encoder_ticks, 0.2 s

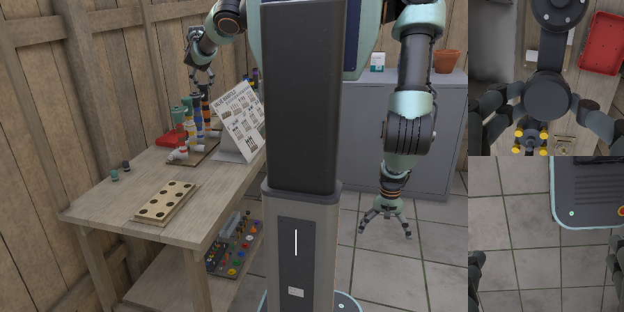R joints -40 0 92 0 -52 -90, 120 -236 685, 0 0 -100, 0 100 0, 126, tips 0 -75 146, 12 74 147, -12 74 147. L joints 42 44 54 32 -103 -110, 530 608 1064, 1 0 -100, -8 100 0, 39, tips 0 30 144, 12 -29 146, -12 -24 146. Torso joints 853. Base. Camera -896 -161 1451, 82 37 -43, 37 -92 -8
1594,2046,3093,2048,1459,1021,126,0,-75,146,12,74,147,-12,74,147,2526,2551,2665,2418,880,794,39,0,30,144,12,-29,146,-12,-24,146,853,0,0,2048

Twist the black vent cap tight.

1592,2045,3095,2047,1459,1022,126,0,-75,146,12,74,147,-12,74,147,2517,2554,2669,2422,879,460,24,0,-4,130,12,4,134,-12,5,134,853,0,0,2048
